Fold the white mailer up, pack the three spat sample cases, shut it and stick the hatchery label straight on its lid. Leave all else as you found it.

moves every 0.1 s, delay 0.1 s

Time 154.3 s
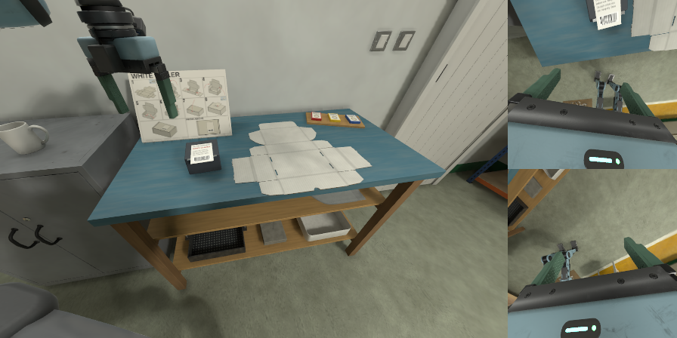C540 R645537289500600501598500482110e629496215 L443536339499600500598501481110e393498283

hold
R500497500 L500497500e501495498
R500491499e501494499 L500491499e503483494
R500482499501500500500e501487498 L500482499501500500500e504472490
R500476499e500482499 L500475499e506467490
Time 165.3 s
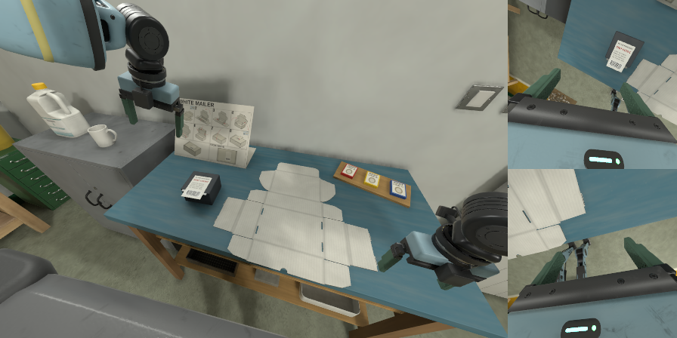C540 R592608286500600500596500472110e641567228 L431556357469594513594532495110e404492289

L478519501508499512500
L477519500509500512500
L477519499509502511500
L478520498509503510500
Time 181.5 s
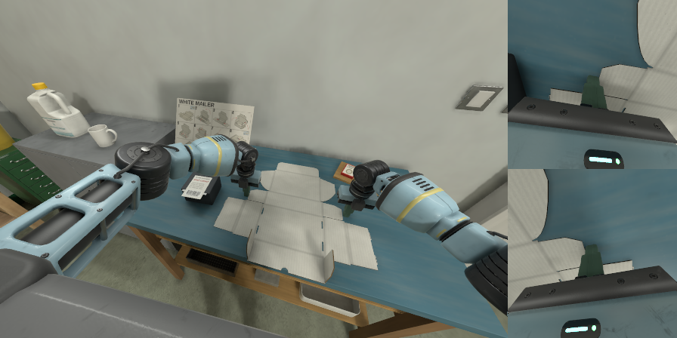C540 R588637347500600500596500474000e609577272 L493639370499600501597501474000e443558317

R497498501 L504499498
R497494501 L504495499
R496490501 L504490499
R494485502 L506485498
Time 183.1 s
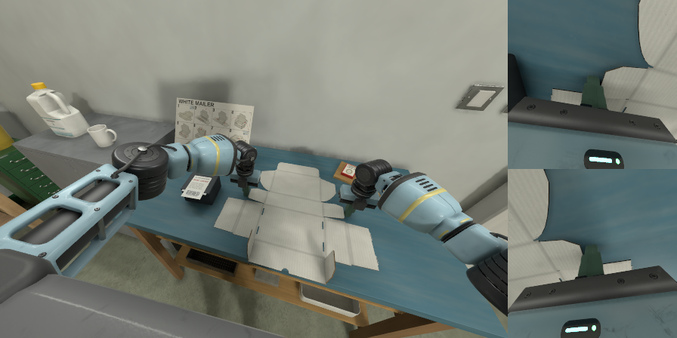C540 R588636347500600500597500474000e610577271 L493639370500600500596500474000e442558317

R491484503 L510483497
R487479504 L513479496
R483480505 L517480495
R478482506 L522482493
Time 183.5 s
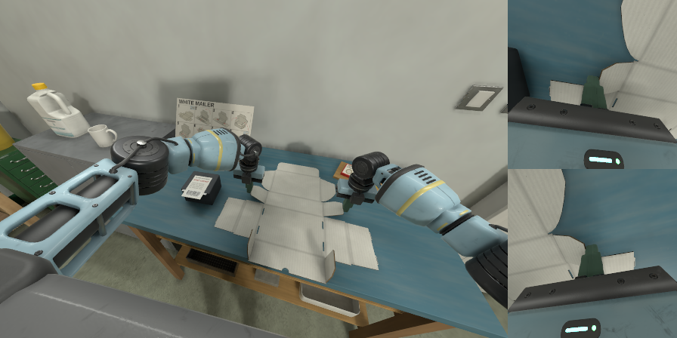C540 R585630348500600500596500474000e609574274 L497631369499600501597501474000e443554318

R474485508 L526485492
R470490509 L529490491
R470493509 L530493492
R473497508502500505500 L528497493499499495500
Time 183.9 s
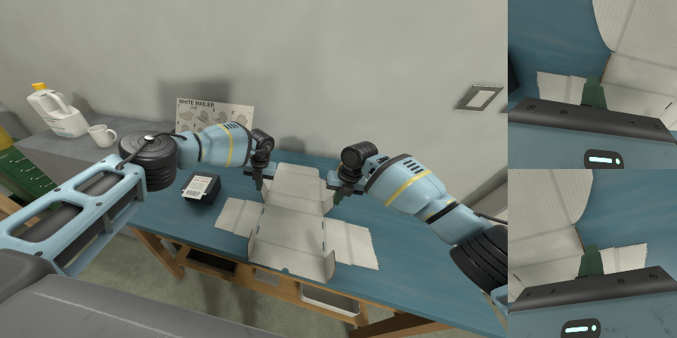C540 R574623351500600500597500474000e604572278 L507625366500600500596500474000e449551317

R478503506503500511500 L523504494497500489500
R479510506504500513500 L520510494496500487500
R476514507504500511500 L522514493497500488500
R478518506503500509500 L521519494498500491500
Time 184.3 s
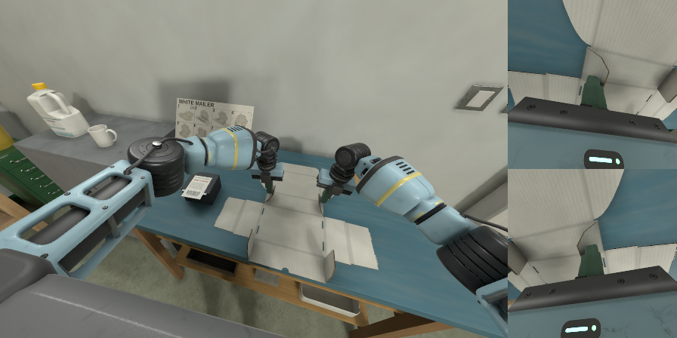C540 R564626354486599504595515474000e600575279 L518627363514599496596486474000e453554317

R482521505502500508500 L518521495498500492500
R488520503501500506500 L513520496498500494500
R491516502501500503500 L509516498499500496500
R495510501501500501500 L504510499
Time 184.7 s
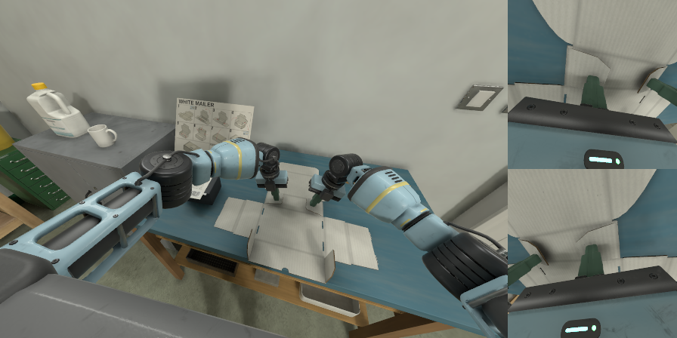C540 R557634355476597506593525475000e596580279 L524636361524597493593475475000e455561315

hold
R503494500499500499500e504494502 L498494500500500502500
R507482498498500496500e507488504 L494483501501500505500e497483505
R514471497498500493500e510483503 L486472505502500507500
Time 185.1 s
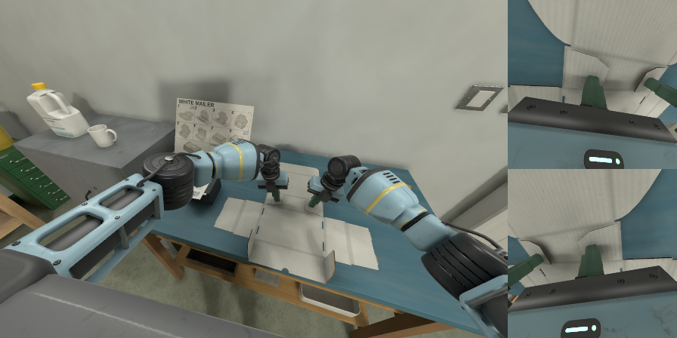C540 R557633355477597506594524475000e596580278 L524635361523597494594476475000e456562314

R519468495498500492500 L480467506502500508500
R516478495498500494500 L484477504501500506500
R508490498499500497500 L493490501
L498500500500500501500
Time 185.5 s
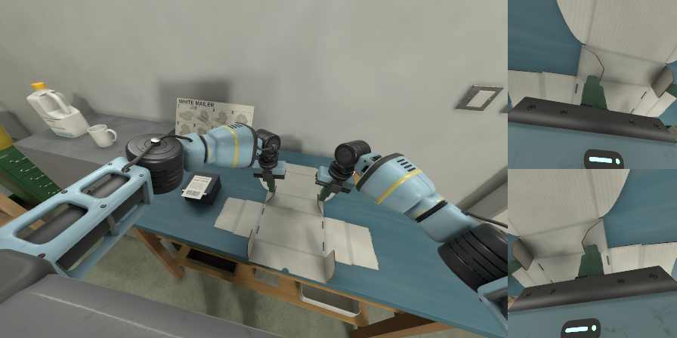C540 R563622354486599504596515474000e600573280 L518624363514599496596486474000e453552317

L500500501
R499500500
hold
hold
L500500499
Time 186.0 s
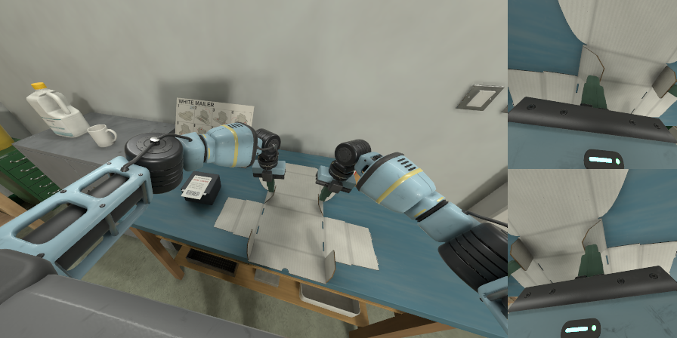C540 R563622353486599504596514474000e600573280 L518624363513599497596486474000e452552317

R499501497 L499500497 B502499501
R498501494 L498500495 B505498501
R498501493 L498501494 B508497502
R498501494 L498501495 B508497502
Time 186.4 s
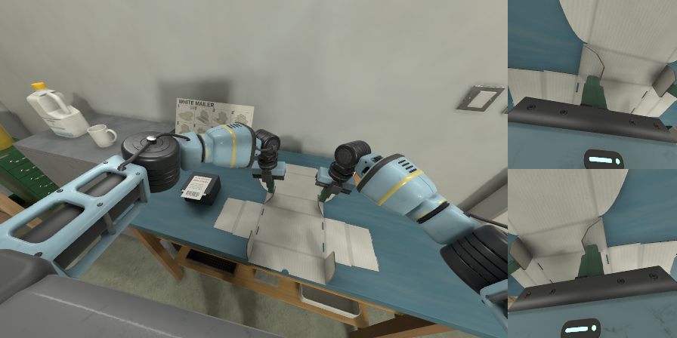C540 R563622352487599504596514474000e601574279 L518624361514599497596486474000e451551317

R499500496 L498500497 B505498501
L499500498
hold
hold
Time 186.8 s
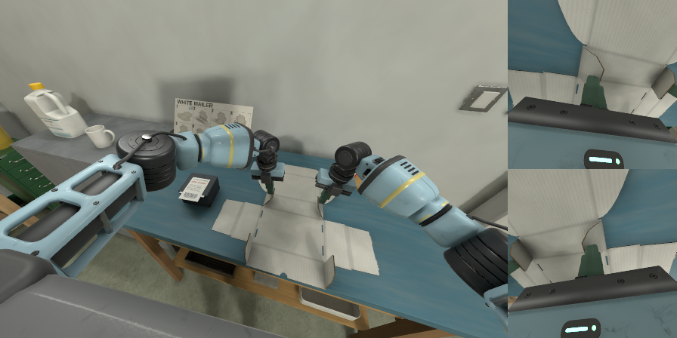C541 R562622350487599504596514474000e602574278 L517624360513599497596486474000e449551317

hold
hold
hold
R501498500500500500536 L498496500501500500500
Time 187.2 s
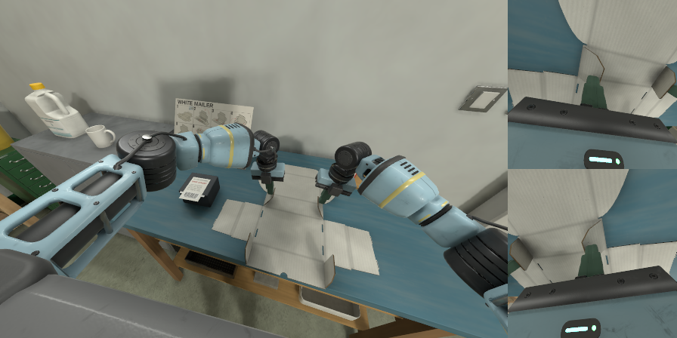C540 R562622350486599504596514474000e602574278 L517624360514599497596486474000e449551317

R504492500499500500500 L491480500504500500500
R507486500498500500500 L483465497507499500536
R507483499498500500500 L481470483509499500500
R507484499498500500500 L483488466508499500500
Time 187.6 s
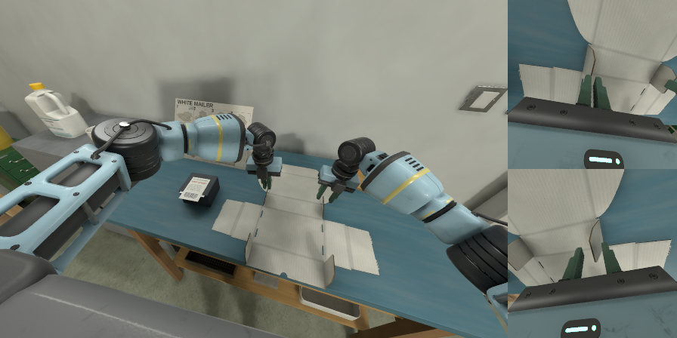C540 R564618350486599502596514474036e603573278 L512614359514599504596488474014e442545318

R508487501497500500500 L484499456508499500500
R509490503 L485501453508499499500
R507499505497499501500 L485503451508500500500
R507507508497499501500 L484504450508500500500e483488496
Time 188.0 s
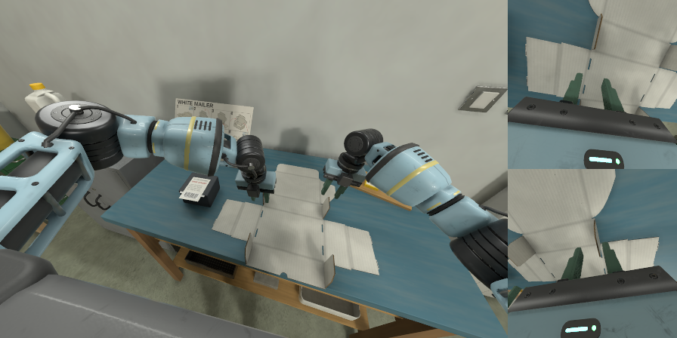C540 R567613351486599499596513474036e603569279 L506613340514597517596490474036e427537317

R507511511497500501500 L485504450508499500500
R508513512497500501500 L484504450508499500500
R505514509497499501500 L486505454509499500500
R503516505497499502500 L487509458511499499500
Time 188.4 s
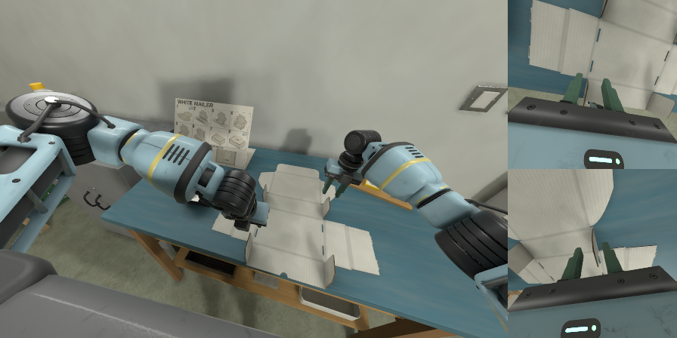C540 R570618355484598493596514474036e598568283 L499614319515594530596493473036e421533315

R502519503497500502500 L490516470513499499500
R502520501496500502500 L496521488516499497500
R501521500496499503500 L500525498518499496500
R501519500496499503500 L501525502518499496500
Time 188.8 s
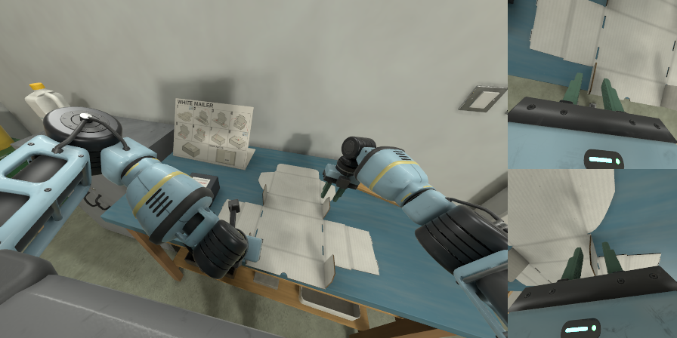C540 R571626356481597487595516474036e591569286 L496622309517585549596496474036e425540317

R501514500 L501517501513499497500
hold
R501501500500500500500 L500501500
R500500500500500500464 L500500500500500501464
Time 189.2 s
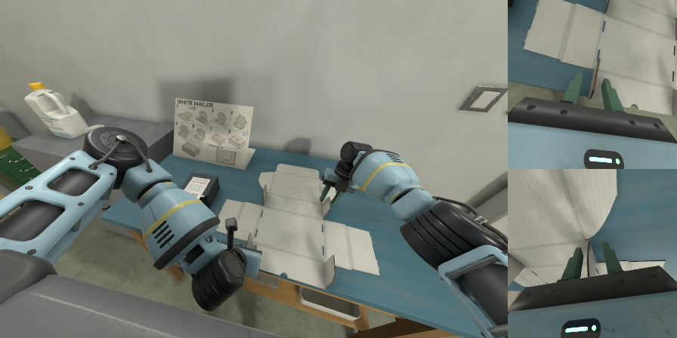C540 R571631356478596484595517474036e585568288 L496627309520577561597496474036e432550318

hold
R500500500
hold
L499501500500500500500
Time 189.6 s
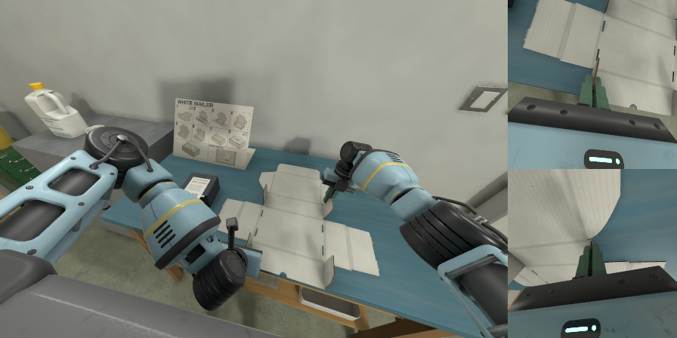C540 R570630356478596484595518475002e585568288 L497627309520576561596496474003e432550318

hold
hold
hold
R503500499504500500500 L499499504492499503500
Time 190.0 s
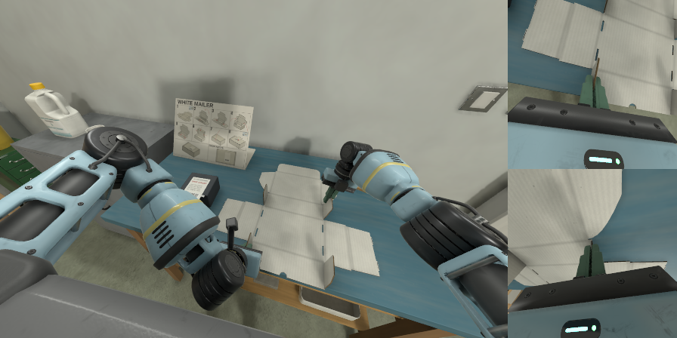C540 R570630356477596485595518474002e585568288 L497627309521576561596496473003e431550318

R502499497508500501500 L500496506485499505500
R502497495512499501500 L501495507483499506500
R501496495515499499500e541514473 L501496507484498505500e493479498
R500496494517499499500 L501497507484498505500
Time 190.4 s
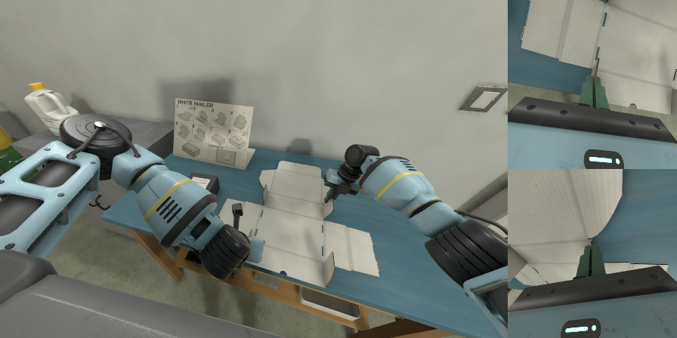C540 R570628355476597497595523477002e596573282 L497626312516588545596497473003e427543317

R499496492519499499500 L501496508482498505500
R499497491520498499500 L502497509481498505500
R498498491519497499500 L503497509482499505500
R498500491519498497500 L503498509482499505500
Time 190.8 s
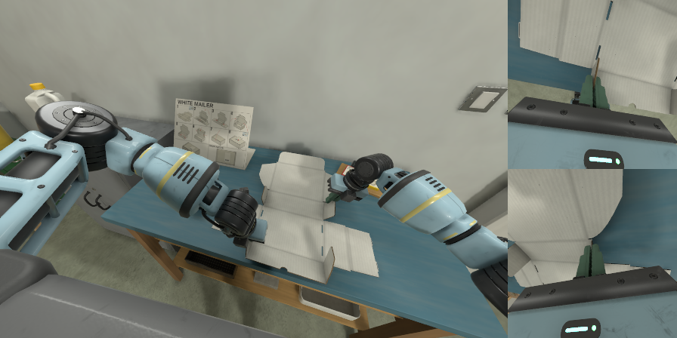C540 R571625353477594524595527485002e611578270 L498625315509597521597497474003e425537317

R497501490518499496500 L503499510482498505500
R496502489518499495500 L503500510482498505500
R495504489518499495500 L504501510483499505500
R495505488518499494500 L504501510483499505500e514510502
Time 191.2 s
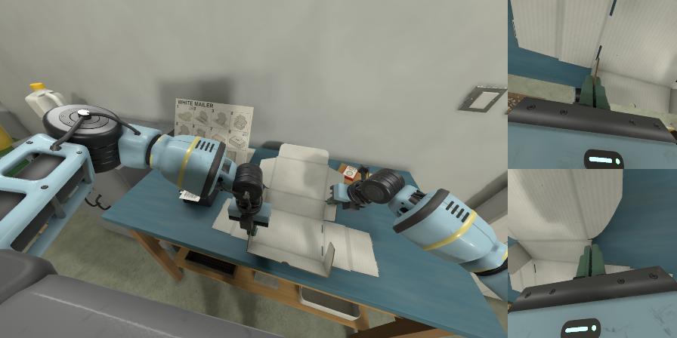C540 R571621350482585549597524493002e620582259 L499624319501600494597497475003e427539317

R495507488518499494500 L504502510483499505500
R494509488517499495500 L504502510482499505500
R494511488516498495500 L504504510482499505500
R494512488516498495500e503515477 L504506511487499504500
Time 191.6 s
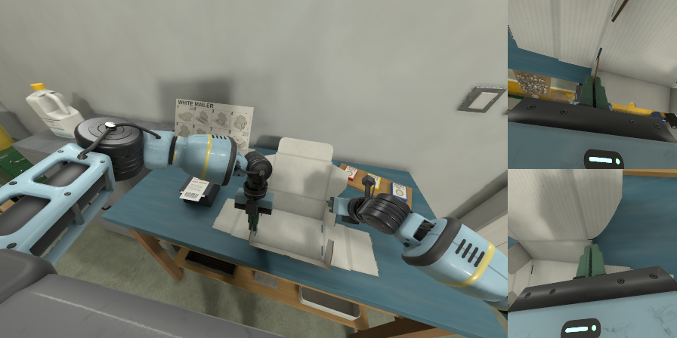C540 R570619346489569571598518499002e625586249 L500625323494594468597498476003e434545319

R494514489515499495500e501516478 L504509511
R493517489514499495500 L505512513503499500500
R493520490512498495500 L505516515509499498500
R494523491506497496500 L505518515511498498500
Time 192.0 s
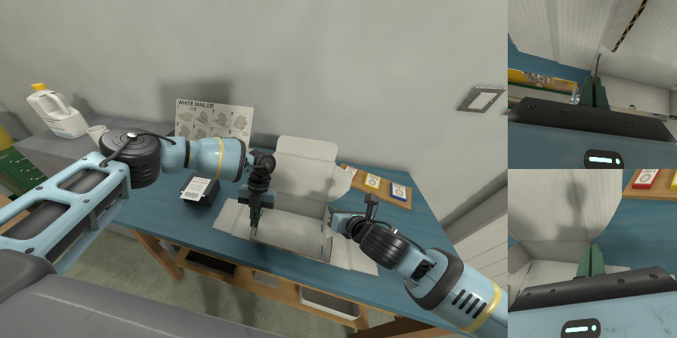C540 R569618342494548588600510502002e626592240 L501627327491591460597499476003e441550319

R494527491499497496500 L504519513512498498500
R494530491495498496500 L504518511513499497500
R495531492495498496500 L503516509512499497500
R496527496497498496500 L503513506509499498500
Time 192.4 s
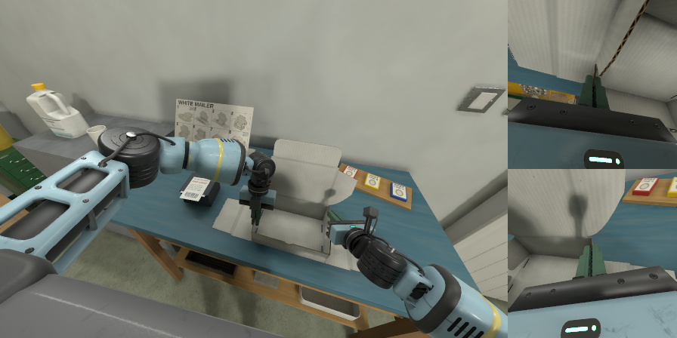C540 R567620338495542591600504504003e625596234 L502631332493596474597500477003e440550319

R498520500499499497500
R498520501498499498500 L501509502
L501509502502499499500
hold
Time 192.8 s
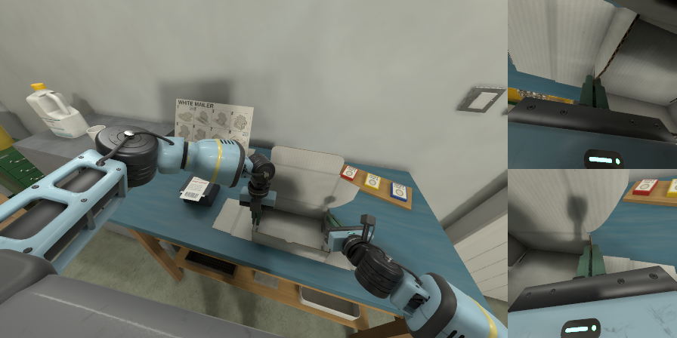C540 R567622336496539592600500505002e625598232 L502632332494597478597500477003e439549319

R499517504 L501508501
L501508501502500499518
hold
hold
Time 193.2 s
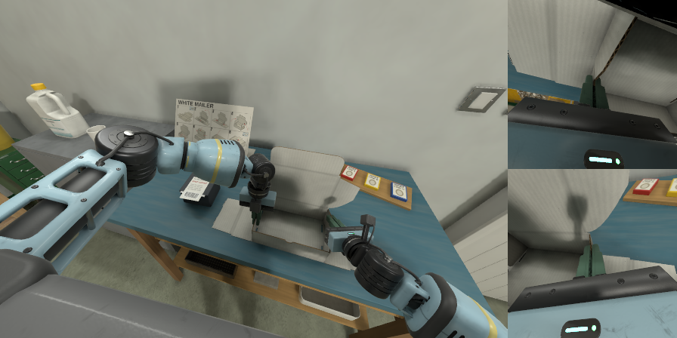C540 R567622336496540592600500505002e625598232 L503633332495598479597500476010e439549319

hold
hold
L500488502
L500469502e495478500
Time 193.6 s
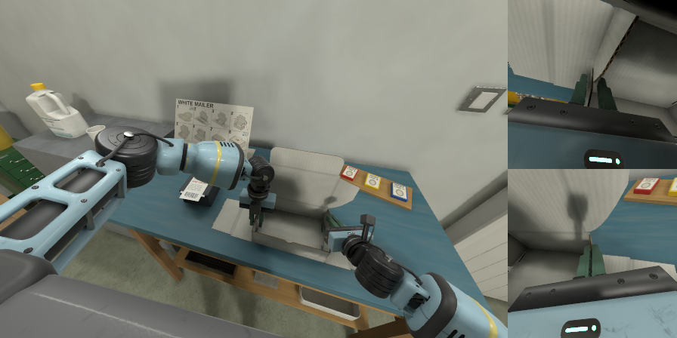C540 R567622336495540592600500505002e625597232 L503633332495598480597500477021e439549319

L494457504e488470499
L484459507501500500500
L471470510503501499500
L462482514505501499500
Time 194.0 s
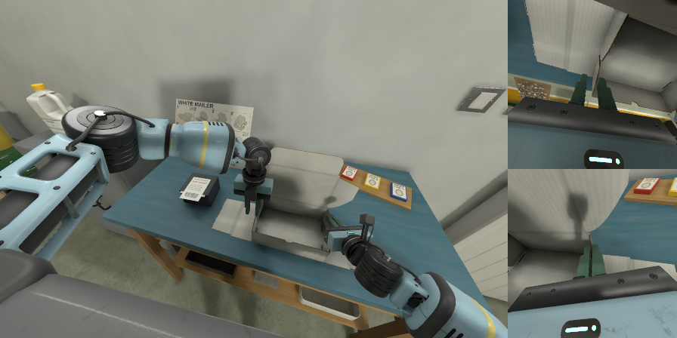C540 R566623336495540592600500505002e624598232 L498617334496598482597500477021e433539319

L456494516505501499500
L454502517505502499480
L455510518506502498500e461499489
L457518518506501498500
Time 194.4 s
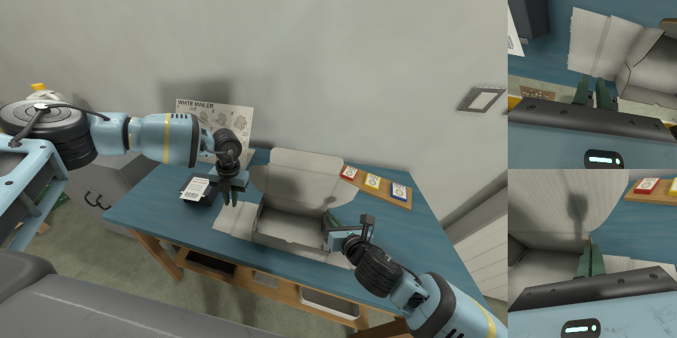C540 R567623336495540591600500505002e625597232 L479614339498599490597500474008e416535315

L460525517505501499500
L464530516505501499500
L474537513504501499500
L486544508502501500500
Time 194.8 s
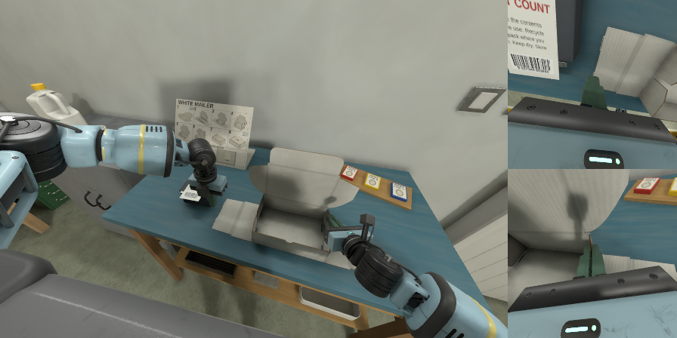C540 R567623336495540591600500505002e625597232 L463625345500600498596499473000e403539310

L497541504e507517504
L503529502501500500500
L508516500
L512508498
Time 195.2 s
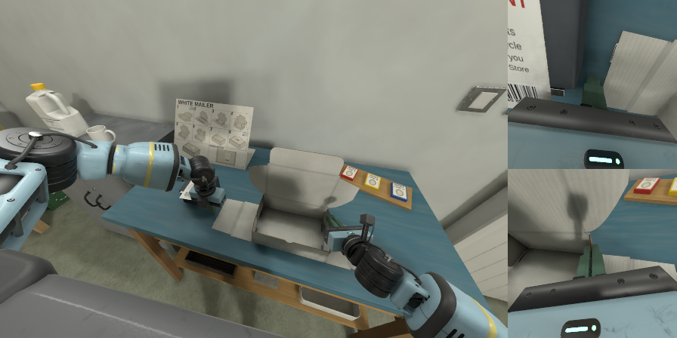C540 R566623336495540591600500505002e624597232 L461639346500600500596500472000e403546311

L514503498
L511503498
L507500499
L506497499
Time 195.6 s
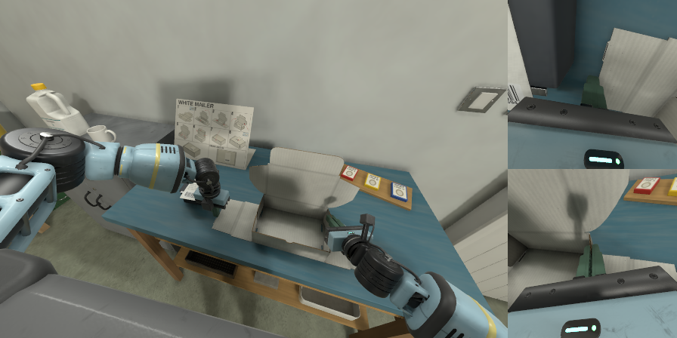C540 R567623336495540591600500505002e625597232 L465639345499600501596501472000e406547312

L506493500
L507489501
L508487501
L510485500
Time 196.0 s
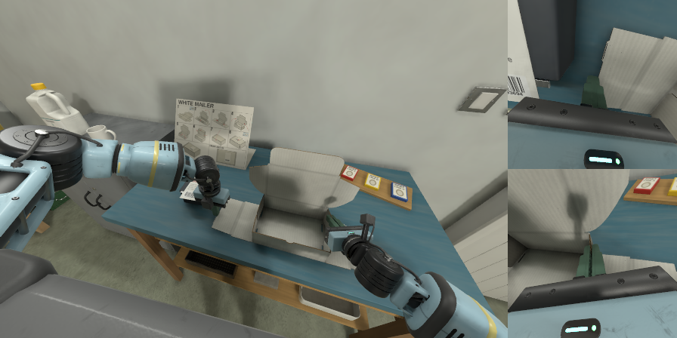C540 R567623336495540591600500505002e625597232 L465636345499600500596501472000e406545312

L513483499
L516483498
L518487497
L521490497
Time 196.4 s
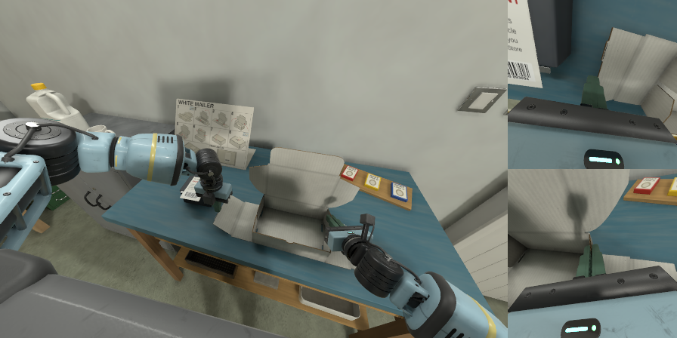C540 R567623336496540591600500505002e625597232 L468629344499600501596501473000e407542312

L506498501
L482508508e486501494
L471521511
L481529509
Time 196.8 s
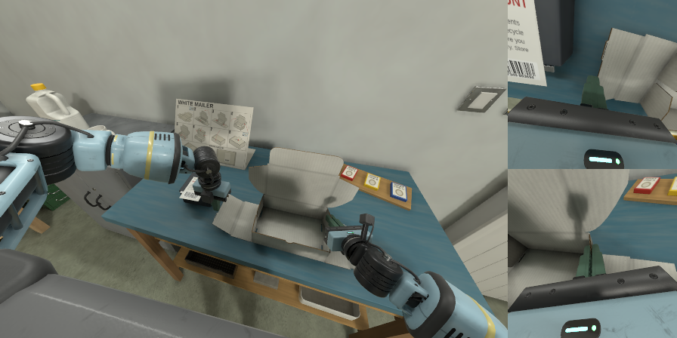C540 R566623336495540591600500505002e624598232 L465629345500600500596500472000e405541312

L495530503
L505519500
L510508499
L511502499
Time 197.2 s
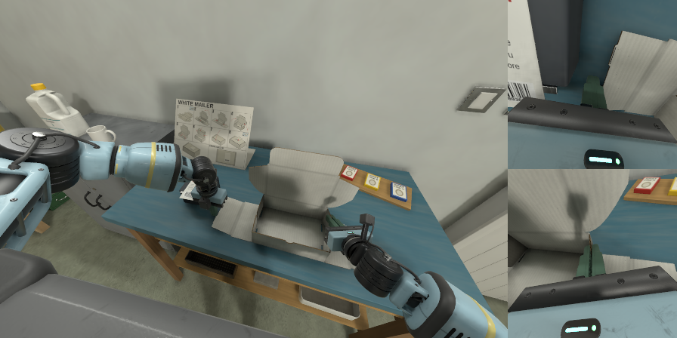C540 R566623336495540591600500505002e624597232 L463639345500600500596500472000e404546311

L512491499
L514478498
L519473496
L523476495
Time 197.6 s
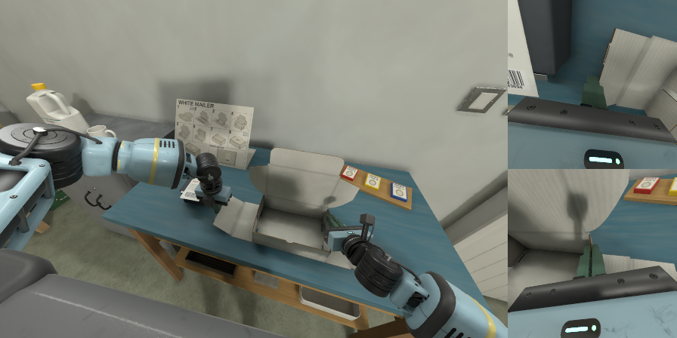C540 R567623336495540591600500505002e625597232 L468632344500600501596500473000e407544312

L525478495
L526477496e515486505
L526475497
L527474498499500500520
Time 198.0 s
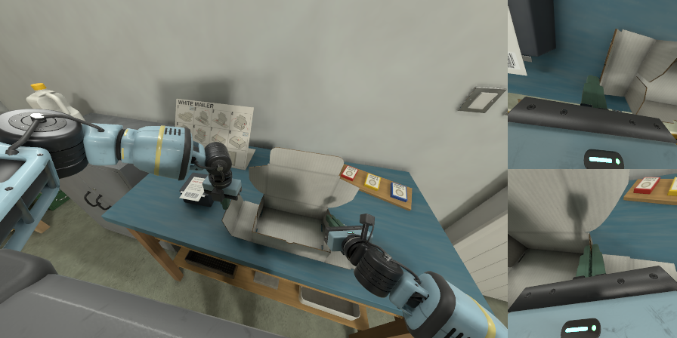C540 R567623336495540591600500505002e625597232 L477622342500600500596500472000e411539314

L527477499499500498500
L527482499498500494540
L529490498497500491500
L531497498497500490530
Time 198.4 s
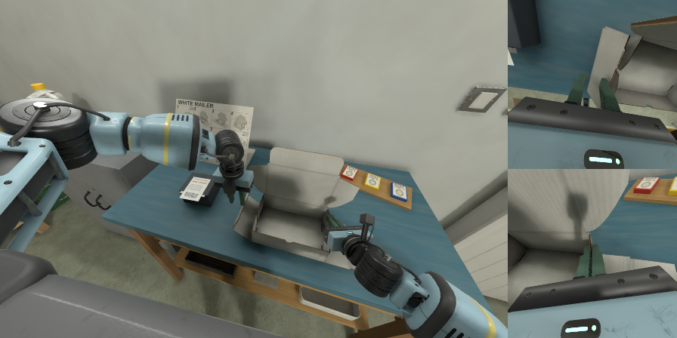C540 R567623336495540591600500505002e624597232 L488613340505600499596495472035e416535315

L533505497497500491500
L534511498497500491508e515511504
L527517498498500493500
L517520499
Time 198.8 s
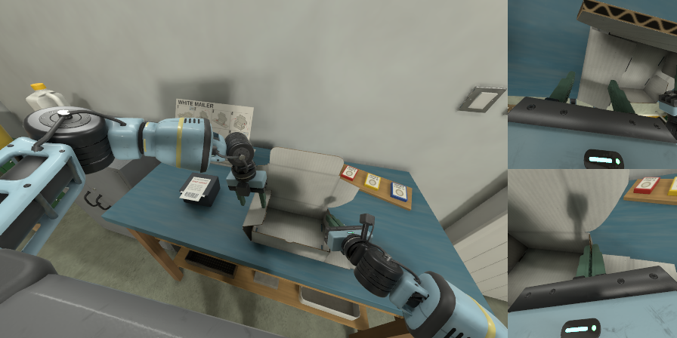C540 R567623336495540591600500505002e624598232 L502615338519598494594481472062e421539317

L512519499500499501500
L514511498501500505482
L513507499505500508500
L508508501509499511485
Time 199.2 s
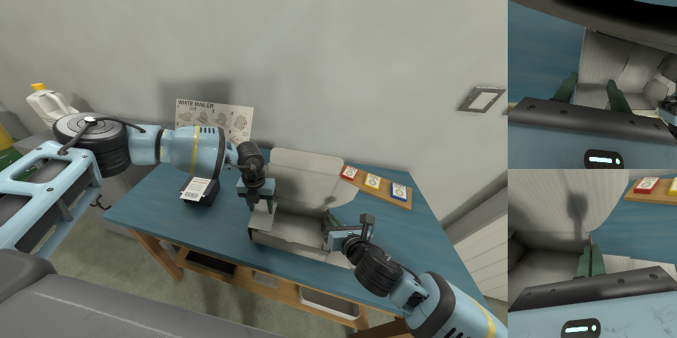C540 R567623336495540591600500505002e625597232 L508621337516599496595484472049e428542318

L504514504513499510500
L504522506516499506500
L503528507518499501500
L502529508518499497494
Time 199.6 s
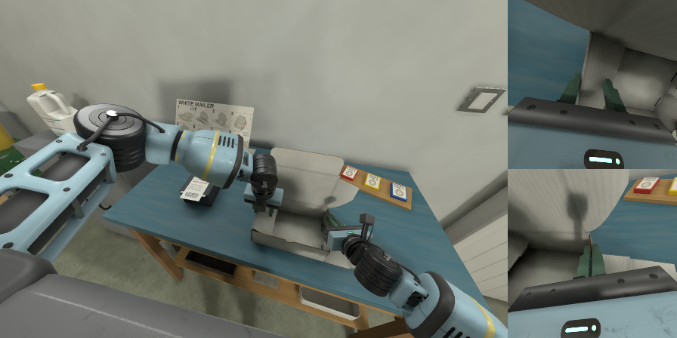C540 R567623337495540591600500505002e625598232 L509626339503599517596501473042e438539319

L501522508517500495500
L500513508516500494485
L497504508514500495500e495500500
L497502507511500496490e496499500
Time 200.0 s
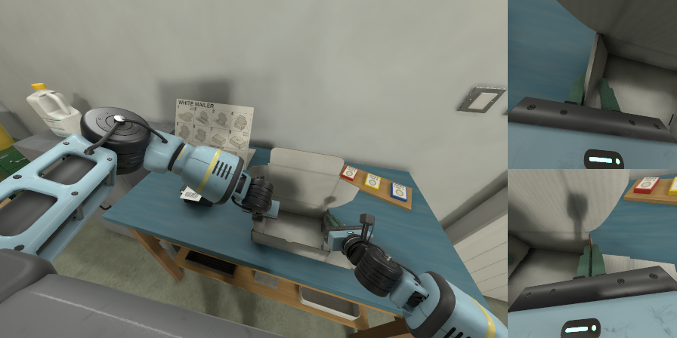C540 R567623336495541591600500505002e625597232 L508631341510591541596502473026e438541319

L495501506508499498490e495500500
L495500505504499500490
L495500505501499501490
hold
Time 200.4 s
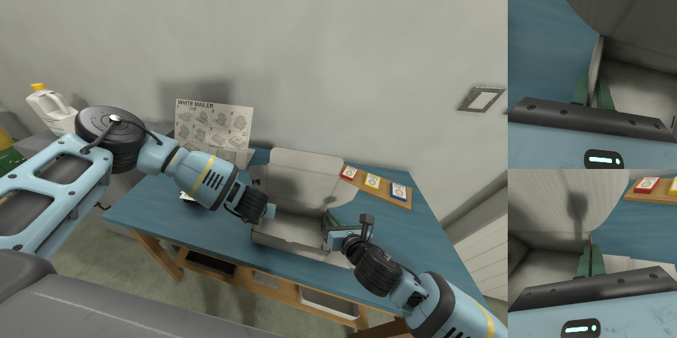C540 R566623336495541591600500505002e624597232 L507631342513587548596501472015e436540319

hold
L497501504501499501493
L497501504501499501493
L498501503500499501494
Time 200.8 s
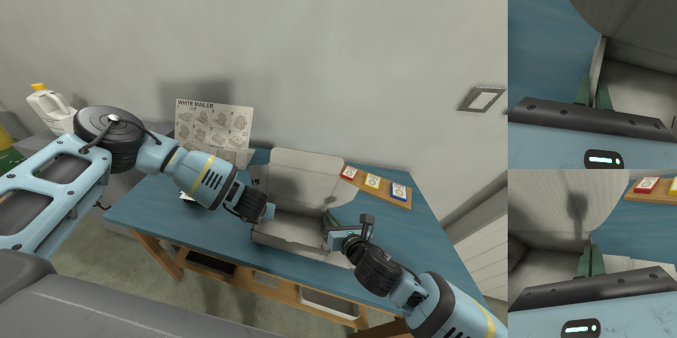C540 R567623336495540591600501505002e624597232 L506631342513587548596501472011e435540319

L499501503500499501495
L499501503501499501495
hold
hold
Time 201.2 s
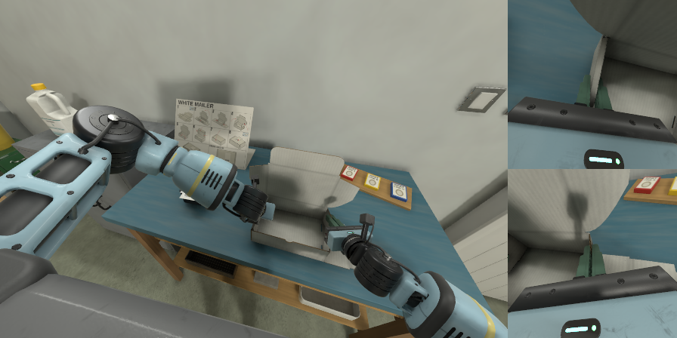C540 R567623336495541591600501505002e624597232 L506631342513587548596501472009e435540319

hold
hold
hold
hold
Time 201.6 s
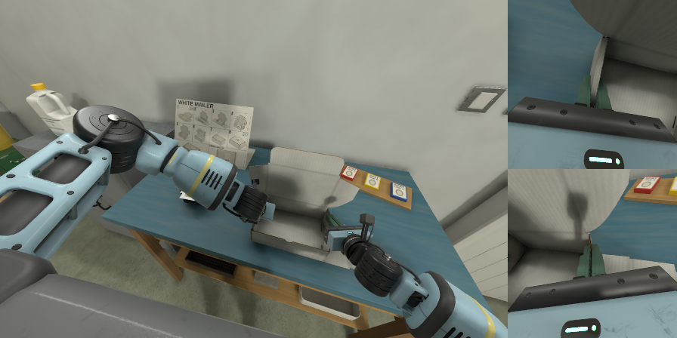C540 R567623336495541591600501505002e624597232 L506631342513587548596501472009e435540319

R500513502498500499508 L500505503500499500508
R500511502 L501510503
R500508502 L500513502
R500506502 L500517502500499501508
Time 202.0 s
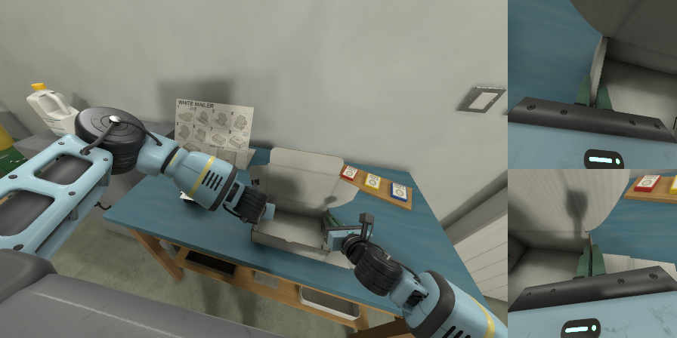C540 R567623336495542591600500505003e625597232 L506632343513586549596501473010e435541319

R500504502 L500519501
R500502502 L500516500
L500516500
L500516500
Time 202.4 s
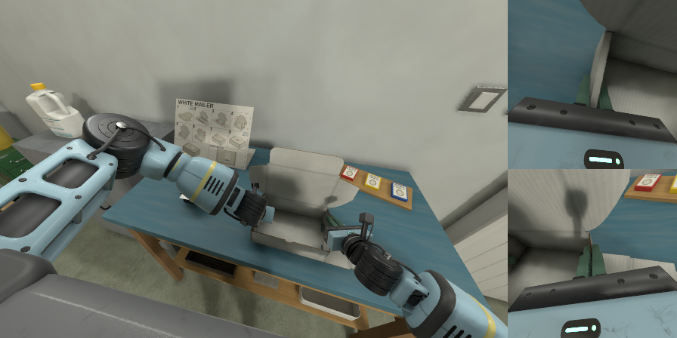C540 R566623336495543590600500505003e625597232 L506635343513587548596501473011e436543319

L500519500
L500521500
L500520501
hold
